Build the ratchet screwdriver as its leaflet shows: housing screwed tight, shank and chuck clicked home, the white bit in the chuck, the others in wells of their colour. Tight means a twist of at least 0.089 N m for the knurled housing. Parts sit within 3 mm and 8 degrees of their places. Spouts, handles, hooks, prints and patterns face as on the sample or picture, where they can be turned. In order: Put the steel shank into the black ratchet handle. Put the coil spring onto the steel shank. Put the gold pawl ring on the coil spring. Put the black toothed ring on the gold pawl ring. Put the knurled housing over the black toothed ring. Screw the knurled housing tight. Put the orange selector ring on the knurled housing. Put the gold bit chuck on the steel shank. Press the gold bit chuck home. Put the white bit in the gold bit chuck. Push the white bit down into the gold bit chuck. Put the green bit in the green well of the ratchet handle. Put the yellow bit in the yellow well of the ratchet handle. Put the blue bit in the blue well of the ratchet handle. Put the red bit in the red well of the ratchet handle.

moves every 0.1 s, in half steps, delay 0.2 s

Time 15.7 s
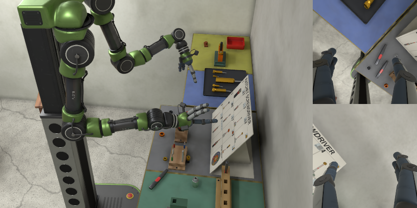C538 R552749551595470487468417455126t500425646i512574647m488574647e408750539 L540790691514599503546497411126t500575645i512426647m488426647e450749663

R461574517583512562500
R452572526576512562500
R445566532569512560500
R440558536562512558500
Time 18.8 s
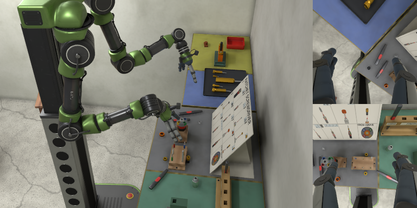C538 R519781568553585498496500400126t500427646i512572647m488572647e405749538 L540790691514599503546496411126t500575645i512426647m488426647e450749663

R518548484510512539500t500511500i500489500m500489500
R519552481511514543500t500511500i500489500m500489500
R519554481513516546500t500512500i500488500m500488500
R521556479513516546500t500511500i500489500m500489500
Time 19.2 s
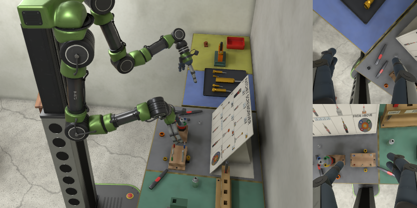C538 R521787566539592499490503401098t500442646i512557647m488557647e413751540 L540790691514599503546496411126t500575645i512426647m488426647e450749663

R521556479513516546500t500511500i500489500m500489500
R521556479513516546500t500512500i500488500m500488500
R519552479512514544500t500512500i500488500m500488500
R517548482511512541500t500512500i500488500m500488500
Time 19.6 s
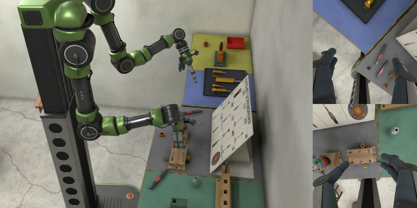C538 R523796563515599503481506402071t500456646i512544647m488544647e426752541 L540790691514599503546496411126t500575645i512426647m488426647e450749663

R514540485508510533500t500512500i500488500m500488500
R511530488506508525500t500513500i500488500m500488500
R504518492505506515500t500512500i500487500m500487500
R501508496t500508497i500493498m500493498
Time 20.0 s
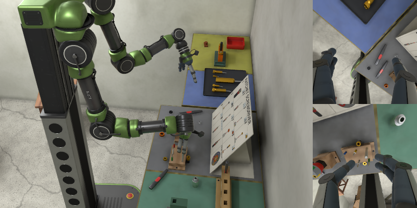C538 R526804560492599509472507404043t500470646i512530647m488530647e439751541 L540790691514599503546497411126t500575645i512426647m488426647e450749663

Rt500503500i500497500m500497500
Rt500507498i500495499m500495499
Rt500515494i500488496m500488496
Rt500502499i500498499m500498499
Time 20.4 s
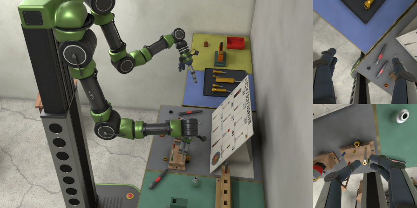C538 R527807560486598512469507405020t500481644i512519646m488519646e443750540 L540790691514599503546497411126t500575645i512426647m488426647e450749663

R497502499t500495502i500502501m500502501
R498516501t500491504
R496532501498500501500
R497546503
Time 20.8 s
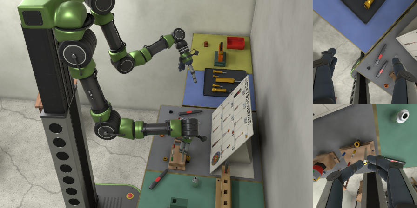C538 R527807560486598512469507405010t500487643i512514645m488514645e443750540 L540790691514599503546496411126t500575645i512426647m488426647e450749663

R498552501
R498548501
R497538499
R497522499
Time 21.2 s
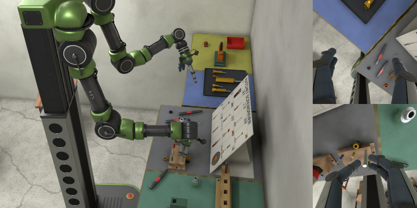C538 R527813560485598511469506405017t500482645i512516646m488516646e443750540 L540790691514599503546496411126t500575645i512426647m488426647e450749663

hold
hold
hold
hold
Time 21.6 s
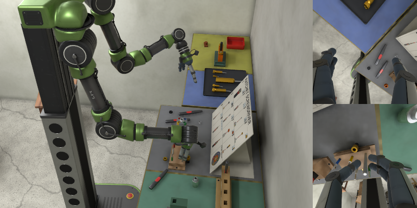C538 R527818560485598511469506405017t500482645i512516646m488516646e444750540 L540790691514599503546497411126t500575645i512426647m488426647e450749663

Rt500503501m500497500
hold
Rt500504501m500497501
Rt500505499m500497500
Rt500506499m500496500
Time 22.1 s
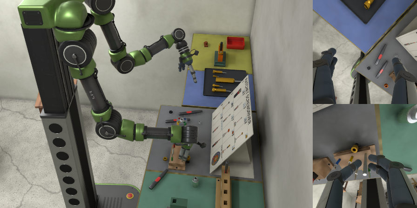C538 R527818560486598511469506405014t500484646i512516646m488514646e444750540 L540790691514599503546497411126t500575645i512426647m488426647e450749663

Rt500506498m500496499
Rt500504499m500496499
Rt500503499m500496499
Rt500504499
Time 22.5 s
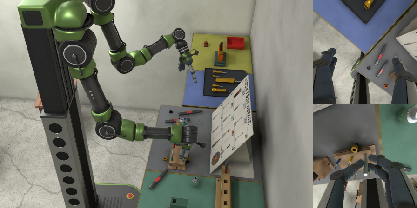C538 R527818560486598511469506405006t500490645i512516646m488511646e444750540 L540790691514599503546496411126t500575645i512426647m488426647e450749663

Rt500505499
Rt500504500m500496499
Rt500504500
Rm500495499
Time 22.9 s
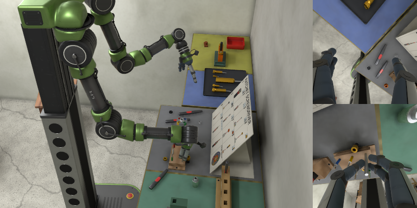C538 R527818560486598511469506405004t500492645i512516646m488511647e444750540 L540790691514599503546497411126t500575645i512426647m488426647e450749663

Rt500504498
hold
R497494499
R497486499
R497474499
R497466499
R497462499
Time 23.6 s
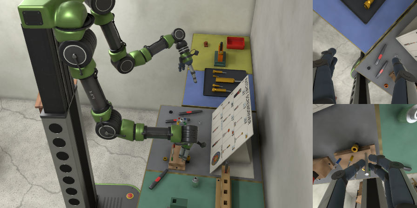C538 R527817560486598511469506405004t500493645i512516646m488511647e444750540 L540790691514599503546497411126t500575645i512426647m488426647e450749663

R497464499
R497474499
hold
hold
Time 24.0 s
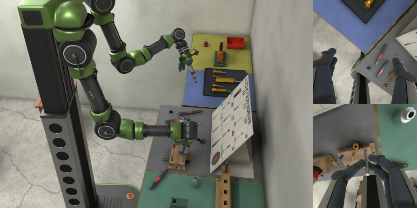C538 R527811560486598511469506405004t500493645i512516646m488511647e443750540 L540790691514599503546496411126t500575645i512426647m488426647e450749663

hold
hold
R498478501
R499456503501498497500
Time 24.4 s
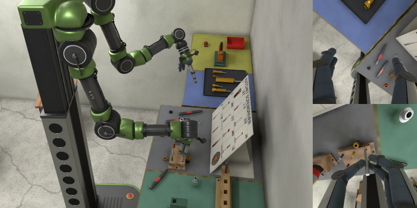C538 R527810560486598511469506405004t500493645i512516646m488511647e443750540 L540790691514599503546497411126t500575645i512426647m488426647e450749663

R498426507
R498408513499496498500
R498400528499494498500
R500402540498490501500
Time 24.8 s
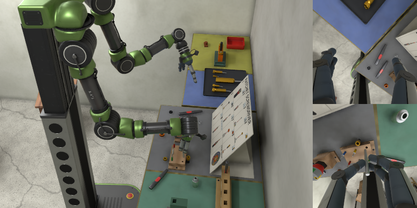C538 R527803561486598511470507405004t500493645i512516646m488511648e442750540 L540790691514599503546497411126t500575645i512426647m488426647e450749663

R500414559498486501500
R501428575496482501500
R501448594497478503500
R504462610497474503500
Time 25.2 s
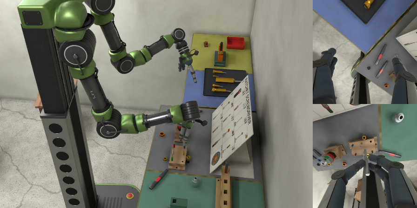C538 R527789567486599509475505403004t500493645i512516646m488511648e444750541 L540790691514599503546497411126t500575645i512426647m488426647e450749663

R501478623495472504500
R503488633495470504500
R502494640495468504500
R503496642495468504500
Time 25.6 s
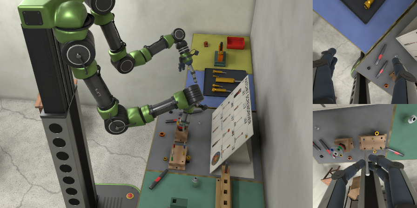C538 R528783584484599504489502401004t500493645i512517646m488511648e451748546 L540790691514599503546497411126t500575645i512426647m488426647e450749663

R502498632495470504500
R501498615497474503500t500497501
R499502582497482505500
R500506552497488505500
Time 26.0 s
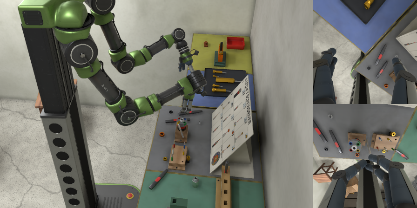C538 R528783606481598498506499400000t500496644i512517646m488507646e460744555 L540790691514599503546497411126t500575645i512426647m488426647e450749663

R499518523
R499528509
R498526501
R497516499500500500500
